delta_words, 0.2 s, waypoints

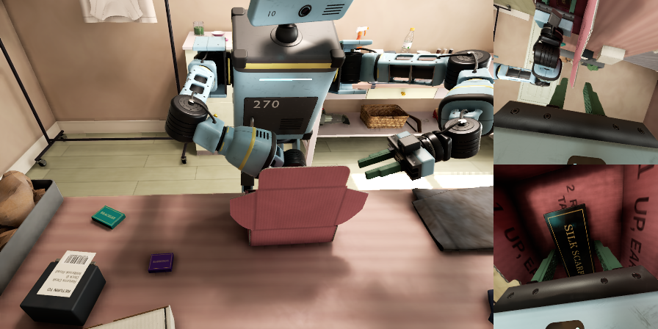R 133 670 598, 0 100 -1, 9 -1 -100, 68. L 288 403 516, -93 37 -7, 9 4 -99, 31. Base. Camera 687, 1 61 79, 100 -1 0

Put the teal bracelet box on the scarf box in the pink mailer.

R up 6 L left 1 near 1 B500499500
